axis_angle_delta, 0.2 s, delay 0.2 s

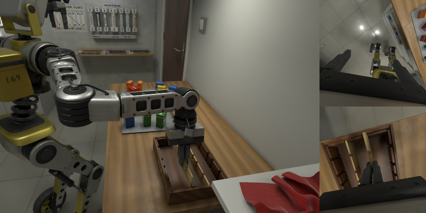R 114 -693 83, -15 -15 -98, -71 70 0, 4. L 325 240 411, 0 0 -100, 0 -100 0, 110. Base. Camera -293 -850 507, 75 47 -47, 55 -83 4

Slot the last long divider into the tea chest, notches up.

right position: 0.0 -0.1 -2.9; rotation: 0.79 -0.61 0.02 2.0; gripper: 0.0
left position: 0.0 0.0 0.0
base: 0.0 0.0 0.0
